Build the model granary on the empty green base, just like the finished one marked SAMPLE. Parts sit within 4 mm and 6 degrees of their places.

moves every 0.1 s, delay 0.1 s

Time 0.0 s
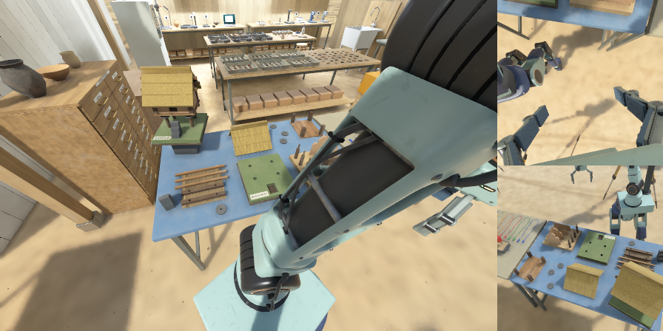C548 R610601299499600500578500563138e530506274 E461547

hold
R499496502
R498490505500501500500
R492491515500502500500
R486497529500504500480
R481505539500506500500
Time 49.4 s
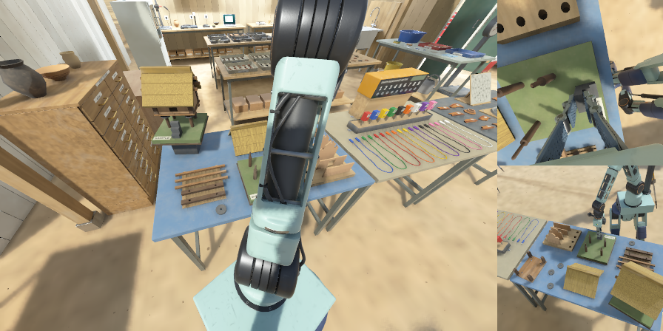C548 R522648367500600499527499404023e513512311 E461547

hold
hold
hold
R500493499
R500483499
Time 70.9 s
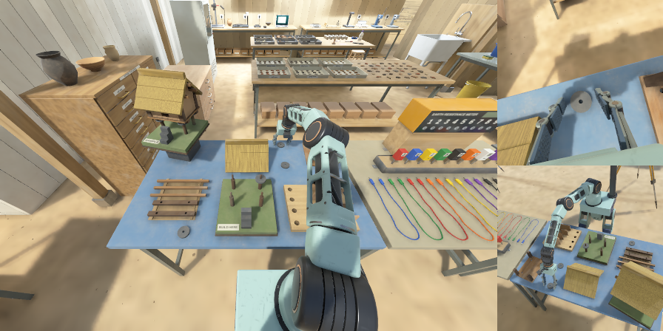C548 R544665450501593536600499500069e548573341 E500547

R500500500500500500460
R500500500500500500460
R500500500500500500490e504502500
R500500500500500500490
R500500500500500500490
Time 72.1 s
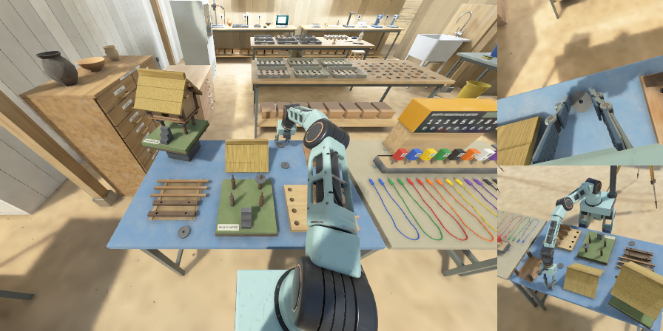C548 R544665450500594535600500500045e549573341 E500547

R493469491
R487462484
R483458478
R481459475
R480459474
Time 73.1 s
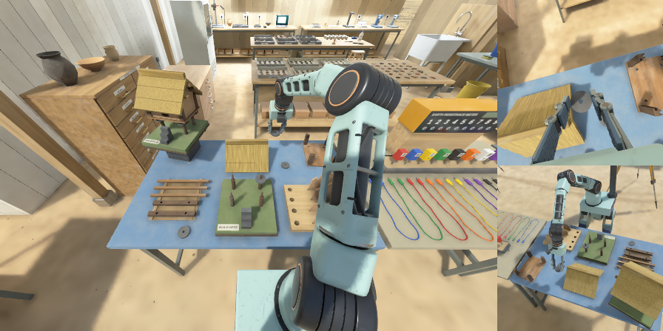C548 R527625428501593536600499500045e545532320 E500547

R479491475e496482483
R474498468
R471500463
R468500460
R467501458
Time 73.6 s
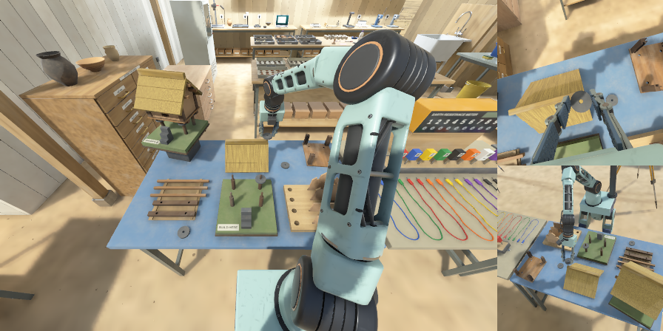C548 R514622411501593536600499500045e539520308 E500547

R467501458
R467500458
R468501458
R467501458
R467501459
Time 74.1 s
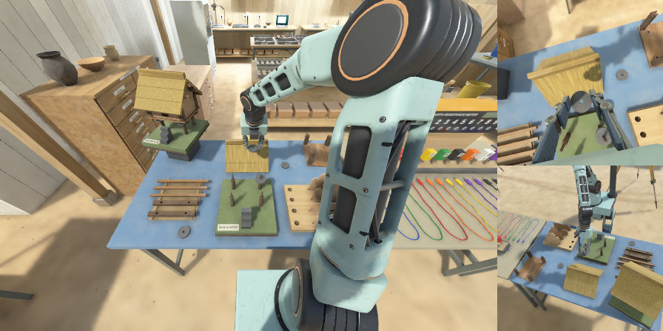C548 R496623387501593536600499500045e530511294 E500547

R468502459
R469504459
R471508462
R475513468
R484516481
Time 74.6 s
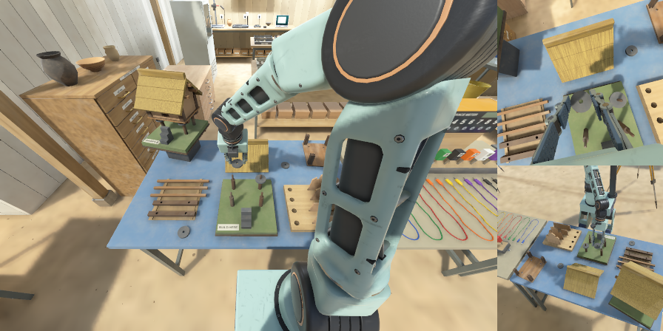C548 R480625365501593536600499500045e523507285 E500547

R494516493
R499512499e501504508
R500507500e503503505
Re501501502
hold
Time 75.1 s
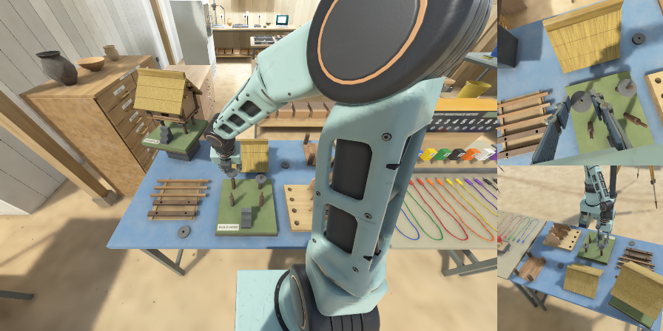C548 R477631362501594535600499500045e522508288 E500547

hold
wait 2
R501502501501500501500
R501504502
R500504501
R500505500
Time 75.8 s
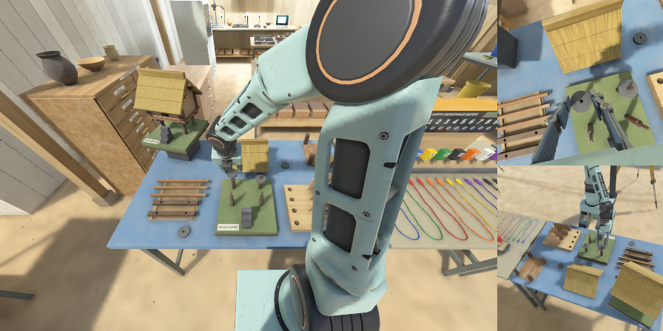C548 R477632362500593536600500500045e522509289 E500547

R500506500
R500509500
R500515500
R500520500
R500516500
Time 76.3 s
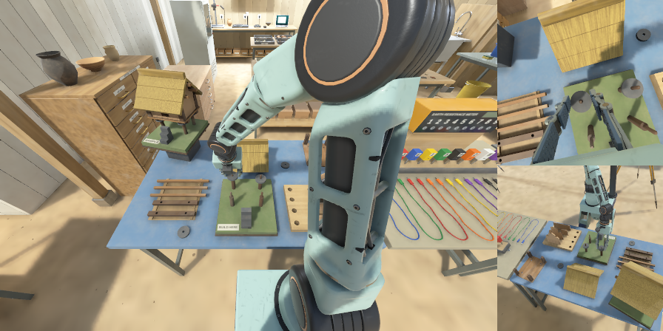C548 R477639363500593536600500500045e519511293 E500547

R500510499
R500504500
R500502500
hold
hold
R500502500500500500515
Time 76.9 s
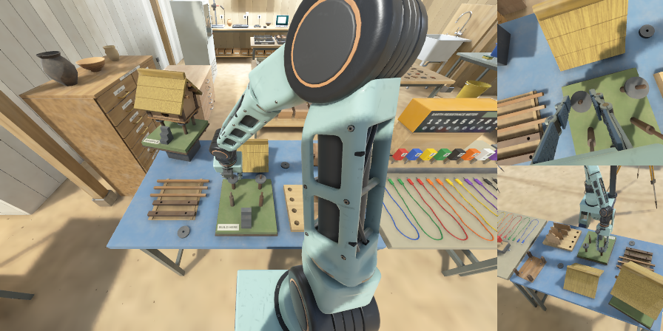C548 R477642363500593536600500500045e518512295 E500547

hold
hold
hold
hold
hold
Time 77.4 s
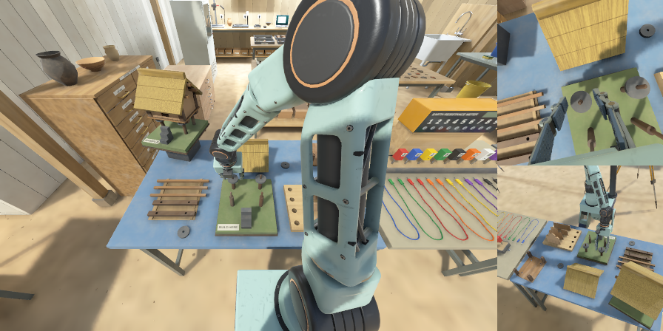C548 R477642362500593536600500500060e518512295 E500547

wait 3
R500491500
R501482501
R506475504499500500500
R513474508498500500500
R520480512497500500500
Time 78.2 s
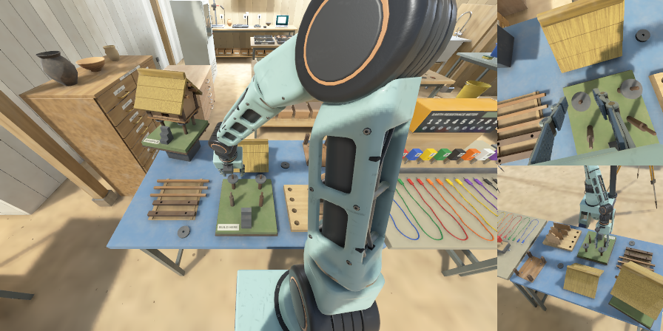C548 R479634364500593535600500500060e523509289 E500547

R526488516496500500500
R529499519495500500500
R531507521495500500503
R536512523494500499500e521512524
R541514526494500499504
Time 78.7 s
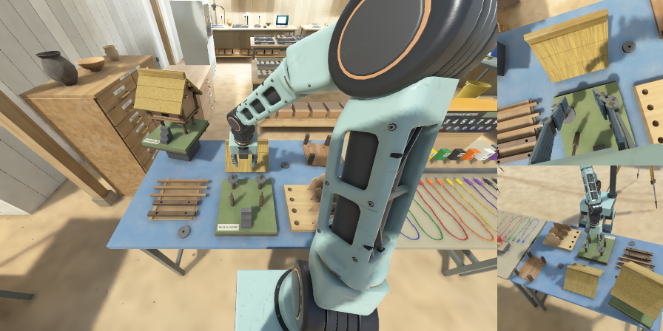C548 R494631373500596527600500500063e532512296 E500547

R544515528494500500500
R543515527494500500500
R543514526494500500500
R543514527494500500500
R544515527493501499500
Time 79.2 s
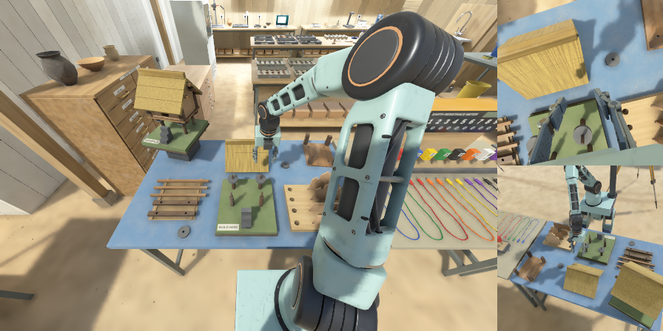C548 R517639388500599515600500500066e546523311 E500547

R542516526494501499503
R542516527494500500500
R542516526494500500500e520535525
R535521522495500499500e515534522
R526526516497500499500
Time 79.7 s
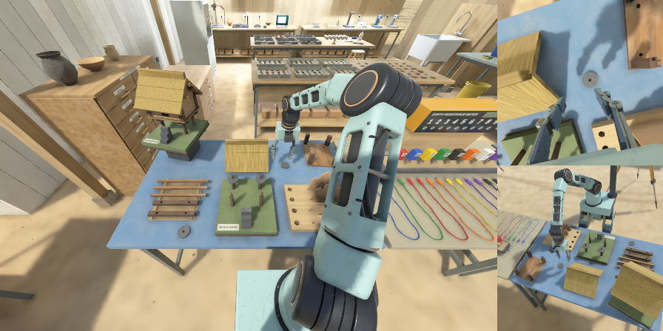C548 R538647402500600503600500500069e554538323 E500547

R513524508
R504518503
R500511501
R499507500
hold
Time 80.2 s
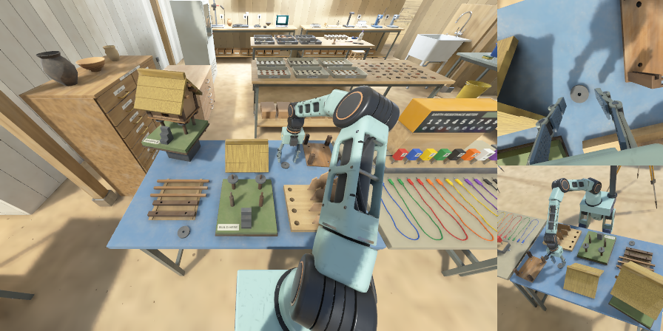C548 R546659406501600500600499500069e557548329 E500547

R500501500500500500500
hold
R500500500
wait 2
R499507501
R498514501
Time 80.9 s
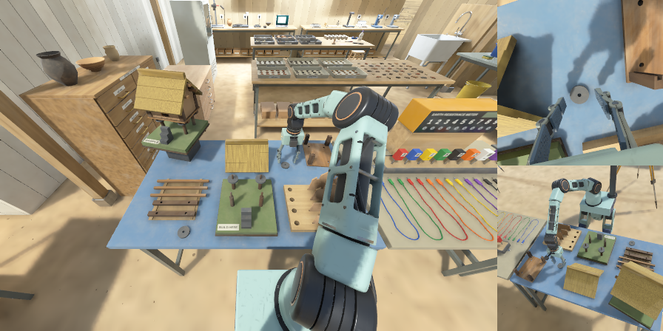C548 R545659406501600500600499500069e557549329 E500547

R499517501
R500513501
R500508500
hold
hold
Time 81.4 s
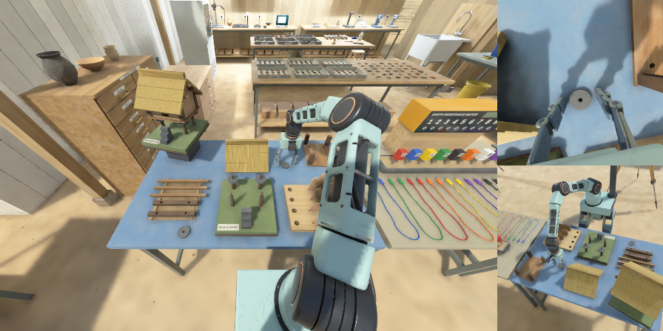C548 R545666406501600500600499500069e556552331 E500547

R500499500500500500460
R500500500500500500460
R500500500500500500460
R500500500500500500460
R500500500500500500460
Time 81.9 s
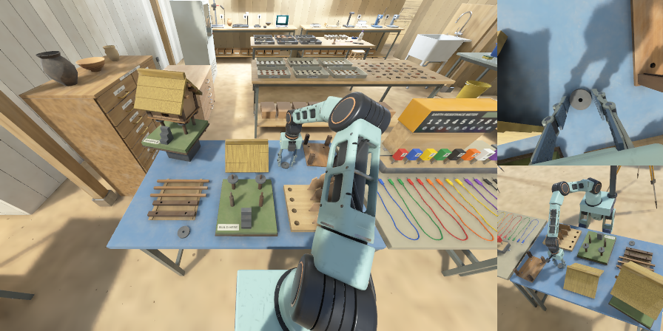C548 R545666406501600500600499500047e556552331 E500547

R500500500500500500490
R500500500500500500490
R500500500500500500490
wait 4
R499492499
R498484496500499500500
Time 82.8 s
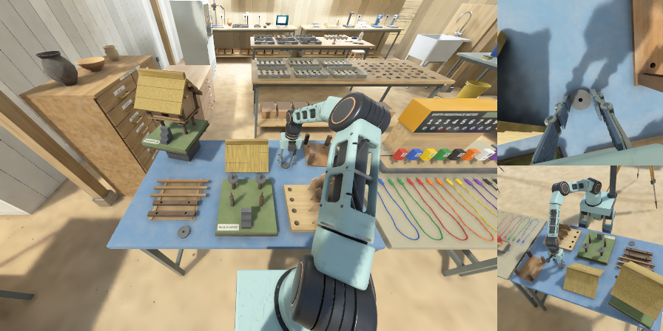C548 R545665406500600500600500500046e556551330 E500547

R492475486500497500500
R486470475500494500500
R482469468500493500500
R479470464499492500500e499466472
R478472463499491500500
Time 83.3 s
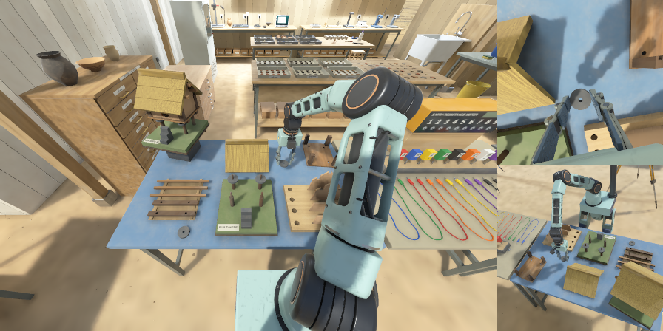C548 R537650393501600501599499511046e555534319 E500547

R478473461499491501500
R477473461499491501500
R478474461499491500500
R477475461498491500500
R477477460498491500500
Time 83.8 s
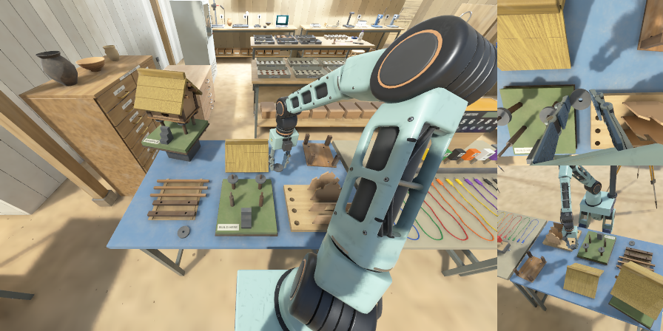C548 R526636373501600501597499526046e551520305 E500547

R476479459499491500500
R476481458499490500500
R475485457499490501500
R475490458499490501500
R478498463499491500500
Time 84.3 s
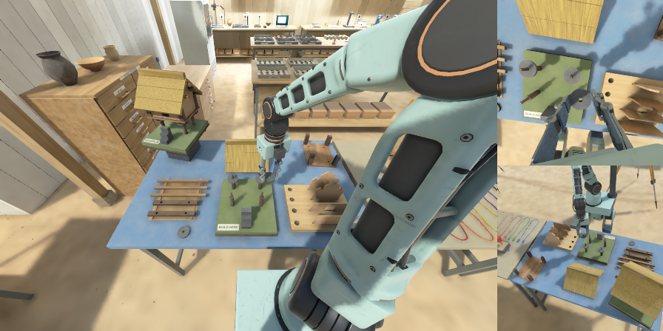C548 R512626348500600501590499544046e539506280 E500547

R483506471499493500500
R490512484e501500499
R496514494499499501500
R499511499
R499507500
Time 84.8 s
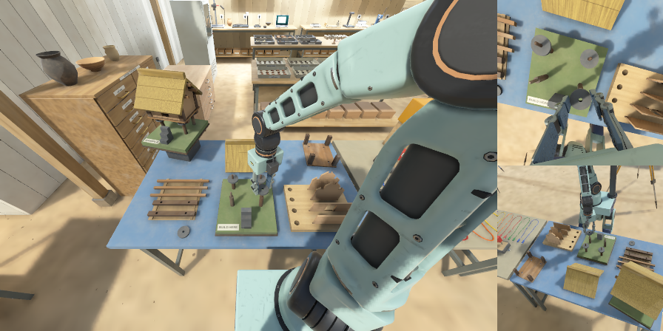C548 R507631339500600500587500550046e538506279 E500547

hold
hold
hold
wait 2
R501502501
R501504502
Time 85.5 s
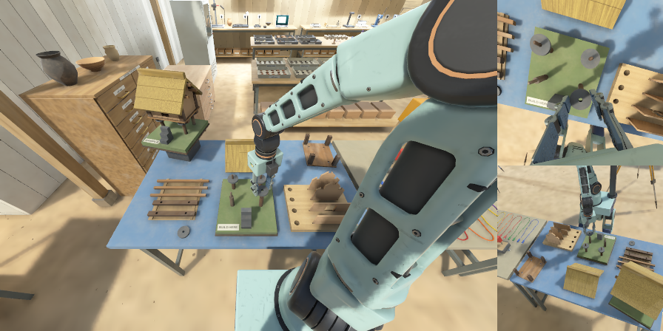C548 R508632340500600500587500550046e538506280 E500547

R501504501
R500504500
R500506500
R500509501
R500515500
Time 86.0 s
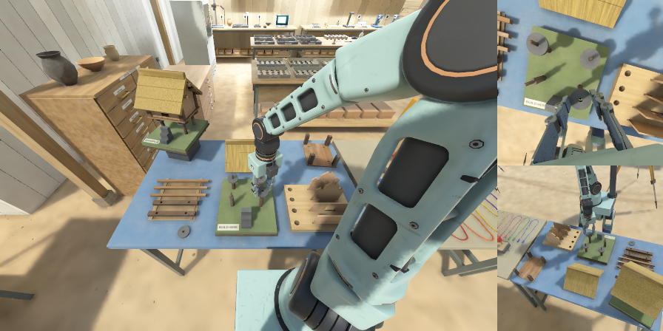C548 R508636340500600500587500550046e540507283 E500547

R500519500
R499516500
R500510500
R500505500
hold
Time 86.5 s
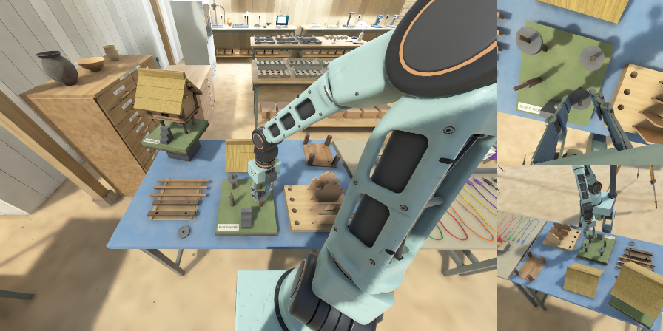C548 R508643340500600500587500550046e541509289 E500547

hold
R500501500500500500514
hold
hold
hold
hold
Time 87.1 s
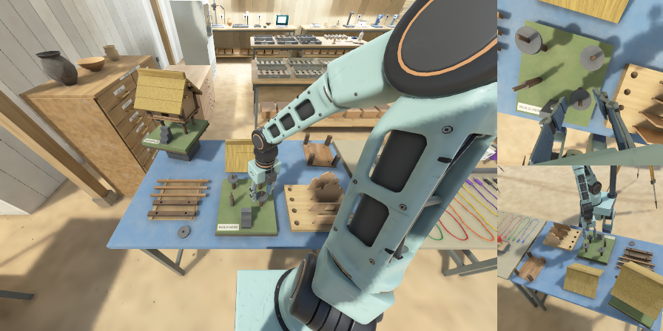C548 R508643340500600500587500550060e541509289 E500547

hold
R500492500
R499483499
R493475497
R485472495
R476479492
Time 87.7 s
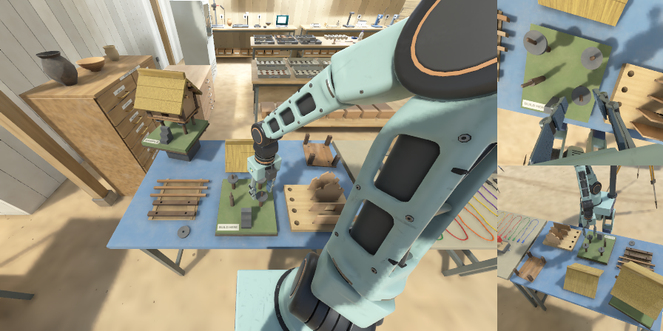C548 R505635339500600500587500550060e537506281 E500547

R469488490
R465498489
R462505487500500500503
R458510486
R454513484500500501504
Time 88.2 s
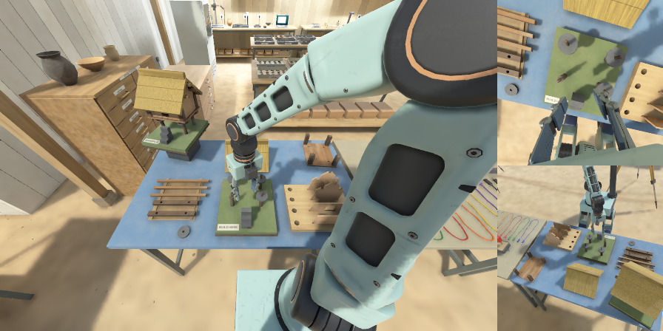C548 R487632333501600500587499550063e532506283 E500547

R452514484e488510528
R452514484
R452515484
R452515484500500501503
R453515484
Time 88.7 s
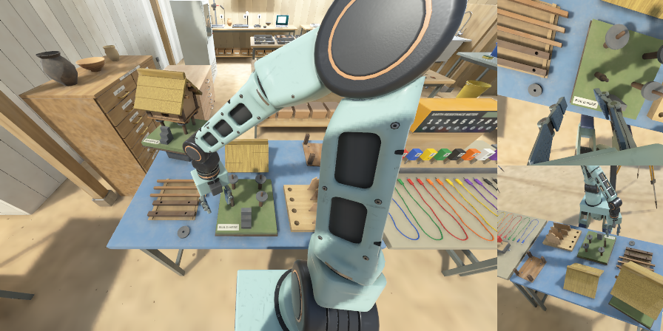C548 R461640324501600500587499550067e520513298 E500547

R453516483
R454516484
R455518485
R460521486
R467523489
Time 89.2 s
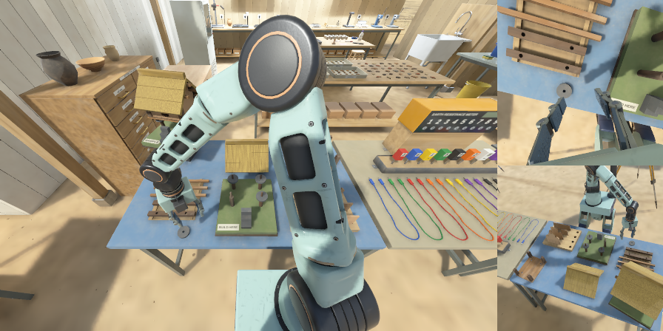C548 R436649315501600500587499550068e500523306 E500547

R480521493e481517510
R492517497e491511508
R499511500e496505504
R501506500e499502502
Re500501501
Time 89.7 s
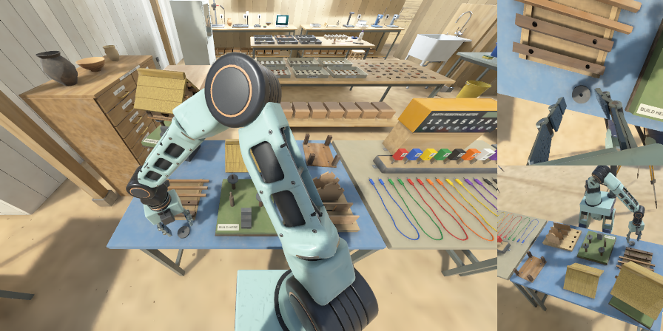C548 R429659313501600500587499550068e493529310 E500547

hold
R500500501
hold
hold
hold
R501504500499500500500
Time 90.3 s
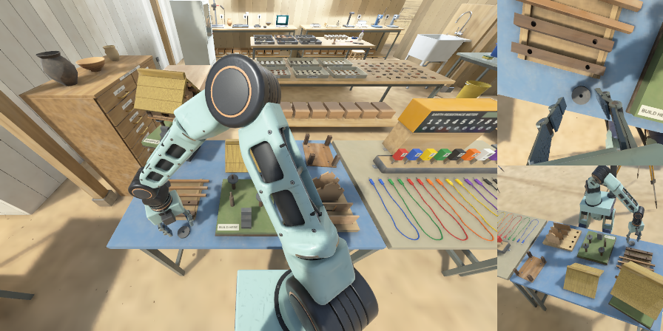C548 R429659313500600501587500550068e494529310 E500547

R501508500
R501512500
R500514500
R500512500
R500508500
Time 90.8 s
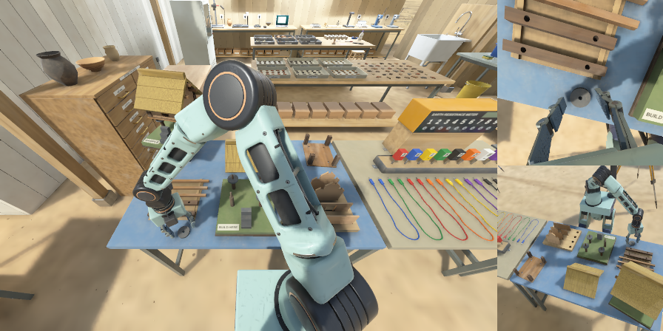C548 R429664313500600500587500550068e491533312 E500547

R500504499
hold
R500500500
R500500501500500500460
R500500500500500500460
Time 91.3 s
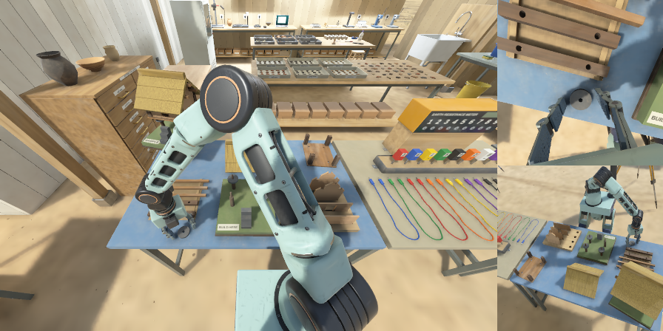C548 R429666313500600500587500550068e491533312 E500547

R500500500500500500460
R500500500500500500490
R500500500500500500490
R500500500500500500490
R500500500500500500490
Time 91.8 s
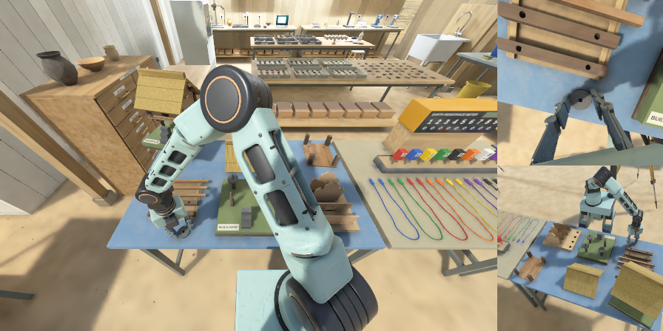C548 R429666313500600500587500550047e491533312 E500547

hold
hold
hold
hold
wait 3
R502492501
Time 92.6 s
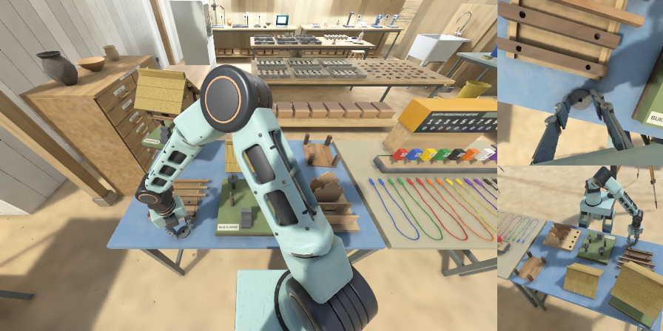C548 R429666313500600500587500550046e491533312 E500547

R506482504500499500500
R516473509500497500500
R526467514500496500500
R533465518500495500500
R536466521500494499500
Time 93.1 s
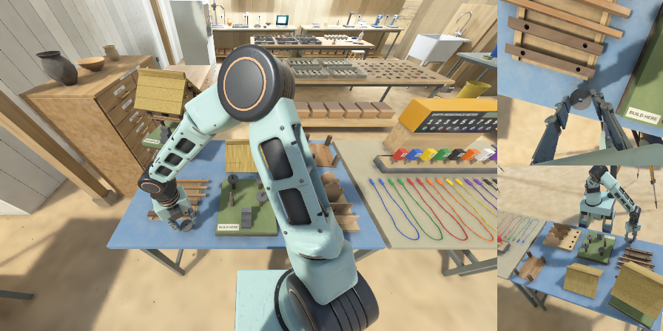C548 R436655317500600500585500553046e501525309 E500547

R537468521499494499500
R538469521499494499500
R539469522500494499500e536485484
R539471522500494499500
R539472523500494499500
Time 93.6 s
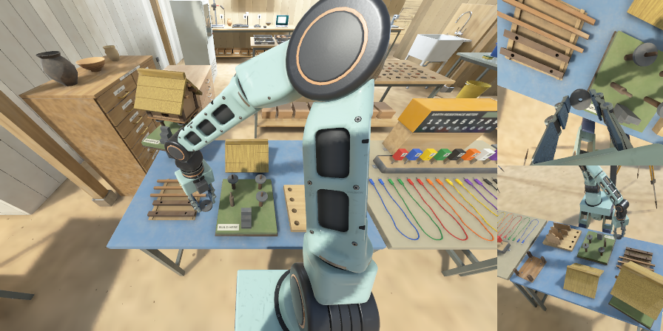C548 R458635330500600500577500564046e525513299 E500547

R539475522500494500500
R534486519500495500500
R526498515500496499500
R515509509
R505515503
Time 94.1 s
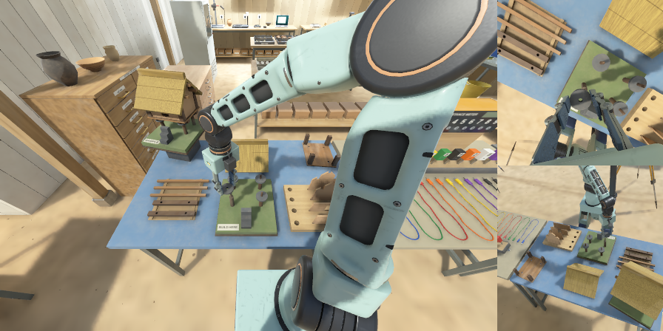C548 R476628340500600500571500570046e534511294 E500547

R501513501
R500507500
R500503500
R500501500
R500500500500499500500
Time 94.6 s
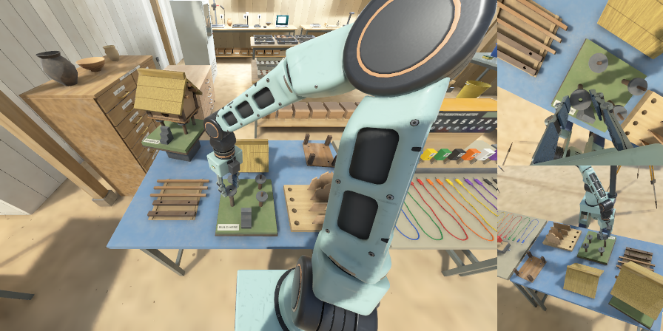C548 R476632340500600500571500570046e534512296 E500547

hold
hold
R500502500
R499504501
R499504500
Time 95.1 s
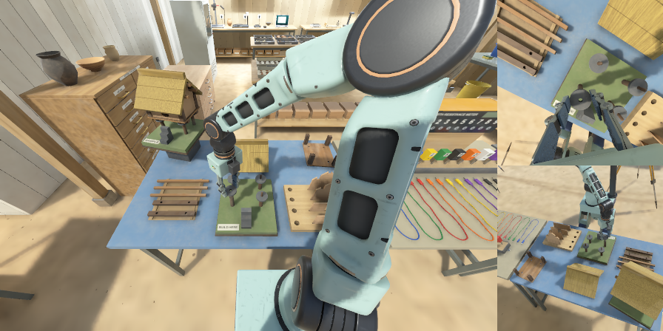C548 R477633340500600500570500571046e534512297 E500547

R500504500
R500506500
R500509500
R500515500
R500519500
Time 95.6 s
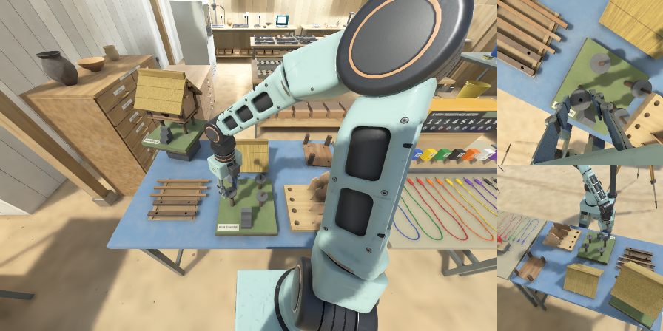C548 R476636340500600500570500571046e533513299 E500547

R500516501e500507512
R500510500
hold
R500502500
R500502500
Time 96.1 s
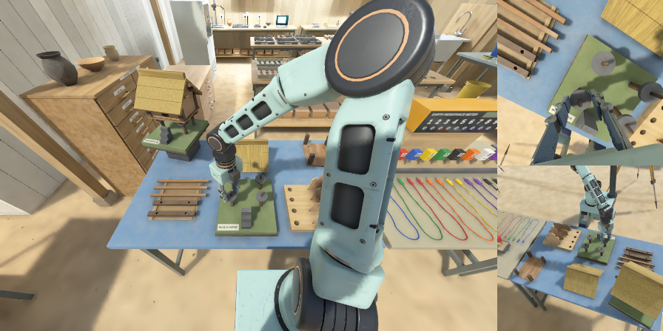C548 R476643340500600500570500571046e533516304 E500547

hold
R500502500500500500514
hold
hold
hold
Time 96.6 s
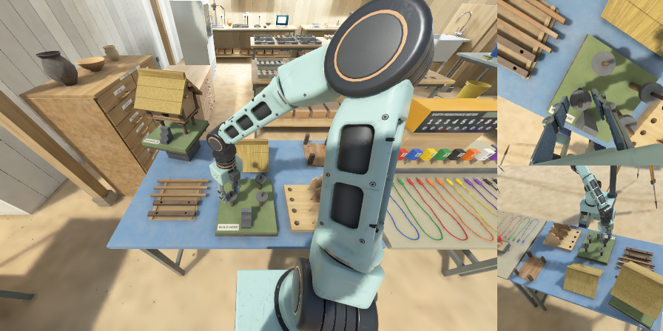C548 R476643340500600500570500571060e533516304 E500547

hold
hold
hold
R500492500
R498484500
R491481500500497500500
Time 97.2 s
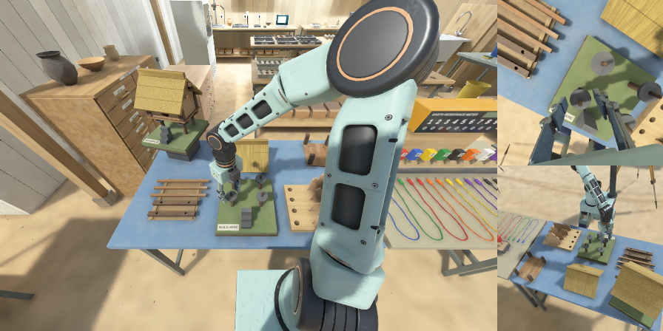C548 R476640340500600500570500571060e533515302 E500547

R482483501500494500496
R468491502500489500500
R458501503500485500488
R453507503500484500500
R453509503500484500489e476523529
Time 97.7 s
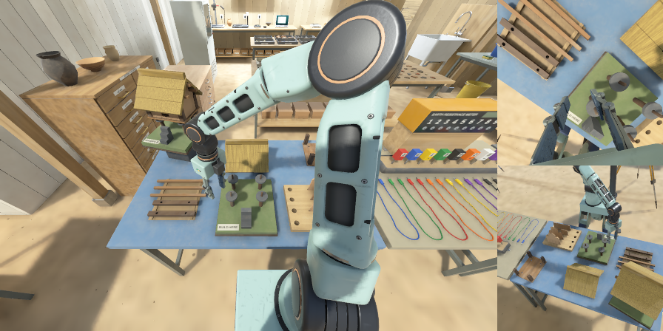C548 R458637341500600500553500585048e525520309 E500547

R453510503500483500500
R452511503500483500491
R451511503500483501500
R453511503500484501500
R454512504501484501500
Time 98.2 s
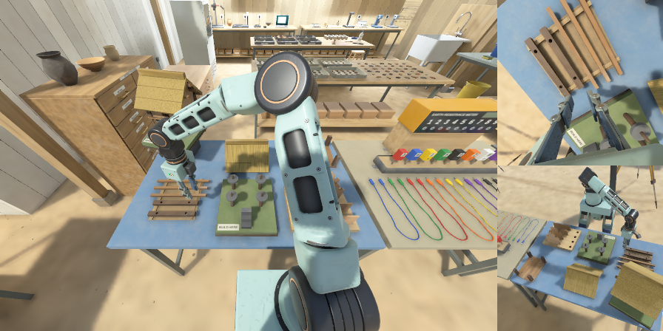C548 R432643343501600499524501597033e508535322 E500547

R454514503501484501500e467531512
R460518502501486501500
R468521502500489501500
R481519502500493501500
R493515501
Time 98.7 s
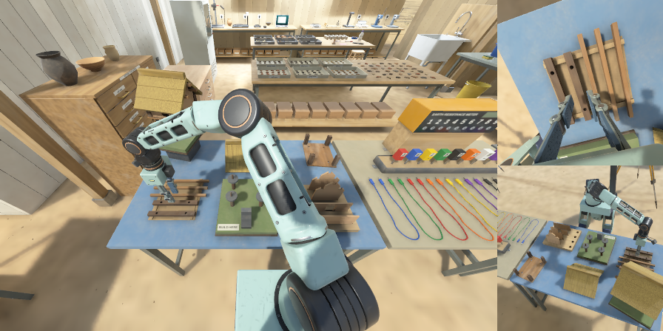C548 R413652344501600499500501600033e492550326 E500547

R500510501
R500506500
R500502500501500500500
hold
hold
